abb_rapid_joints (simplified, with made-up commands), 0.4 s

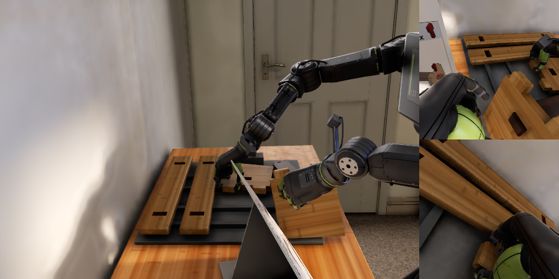R joints 79 17 -105 70 45 -63 83, 620 -100 41, -1 -7 -100, 98 -20 0, 21, tips 15 22 125, 15 72 125, 6 43 73, -10 40 65, -22 39 59. L joints 54 70 -68 114 -96 37 -129, 450 179 153, -16 -66 -74, -99 8 14, 45, tips 15 -5 125, 15 -88 125, 6 -43 74, -10 -41 66, -21 -39 60. Torso joints 449. Base. Camera 625 1031 599, 4 -94 -33, -100 -2 -6
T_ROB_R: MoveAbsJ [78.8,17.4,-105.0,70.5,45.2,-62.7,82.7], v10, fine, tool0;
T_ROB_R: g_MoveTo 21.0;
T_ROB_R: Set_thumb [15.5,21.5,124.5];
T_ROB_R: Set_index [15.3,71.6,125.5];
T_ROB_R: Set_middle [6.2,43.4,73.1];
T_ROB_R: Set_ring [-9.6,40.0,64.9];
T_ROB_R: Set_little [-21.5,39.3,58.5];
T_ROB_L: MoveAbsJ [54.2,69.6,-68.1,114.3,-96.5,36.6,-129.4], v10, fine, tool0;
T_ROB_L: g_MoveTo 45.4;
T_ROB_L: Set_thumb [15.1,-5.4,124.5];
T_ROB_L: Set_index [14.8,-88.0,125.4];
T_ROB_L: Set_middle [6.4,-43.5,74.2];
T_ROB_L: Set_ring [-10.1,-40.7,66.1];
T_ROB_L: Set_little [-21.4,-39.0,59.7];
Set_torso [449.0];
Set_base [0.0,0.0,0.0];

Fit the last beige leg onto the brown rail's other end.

T_ROB_R: MoveAbsJ [79.4,18.7,-104.6,72.3,44.9,-62.9,83.2], v20, fine, tool0;
T_ROB_R: g_MoveTo 5.2;
T_ROB_R: Set_thumb [17.4,46.7,117.5];
T_ROB_R: Set_index [18.2,46.5,117.7];
T_ROB_R: Set_middle [6.3,43.4,68.5];
T_ROB_R: Set_ring [-9.5,40.0,59.9];
T_ROB_R: Set_little [-20.2,39.8,55.0];
T_ROB_L: MoveAbsJ [54.2,69.7,-68.1,114.3,-96.5,36.6,-129.3], v10, fine, tool0;
T_ROB_L: g_MoveTo 45.2;
T_ROB_L: Set_thumb [15.0,-5.7,124.3];
T_ROB_L: Set_index [15.0,-88.0,125.3];
T_ROB_L: Set_middle [6.4,-43.5,74.3];
T_ROB_L: Set_ring [-10.2,-40.7,66.3];
T_ROB_L: Set_little [-20.7,-39.1,59.0];
